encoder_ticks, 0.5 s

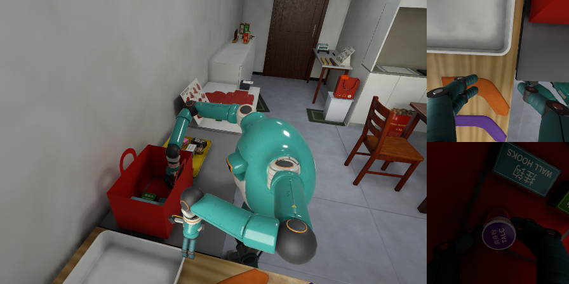R joints 91 54 -91 104 83 -68 64, 449 -153 57, 0 -1 -100, 99 11 0, 45, tips 0 -31 146, 12 30 147, -12 32 146. L joints 105 95 -89 124 -78 78 -65, 385 322 231, 0 0 -100, -40 -92 0, 68, tips 0 43 146, 12 -42 147, -12 -42 147. Torso joints 457. Base. Camera 410 779 986, -15 -81 -57, -99 16 3
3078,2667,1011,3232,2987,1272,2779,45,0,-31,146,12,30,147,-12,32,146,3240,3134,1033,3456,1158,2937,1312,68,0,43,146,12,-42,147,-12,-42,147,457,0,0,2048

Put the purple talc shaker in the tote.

3076,2669,1010,3233,2986,1274,2778,59,0,-40,146,12,38,147,-12,37,147,3240,3134,1033,3456,1158,2938,1312,68,0,43,145,12,-42,147,-12,-42,147,457,0,0,2048
